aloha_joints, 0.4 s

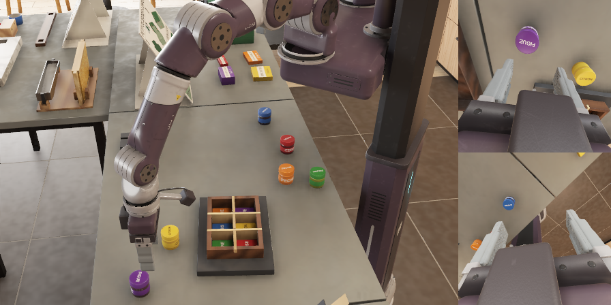R joints -9 7 31 124 0 18 9, 317 -145 1081, 0 0 -100, 0 -100 0, 94. L joints 75 72 9 65 0 34 -44, 185 666 900, -1 -1 -100, 51 -86 0, 64. Torso joints 867. Base. Camera -352 1262 1707, 41 -71 -58, -87 -49 -1
[1.314, 1.255, 0.162, 1.132, -0.008, 0.598, -0.775, 0.68, -0.159, 0.123, 0.537, 2.170, 0.003, 0.312, 0.157, 1.00, 0.867, 0.000, 0.000, 0.000]

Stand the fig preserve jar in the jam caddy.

[1.311, 1.420, 0.086, 0.933, -0.006, 0.697, -0.774, 0.68, -0.158, 0.124, 0.537, 2.170, 0.001, 0.311, 0.157, 1.00, 0.867, 0.000, 0.000, 0.000]
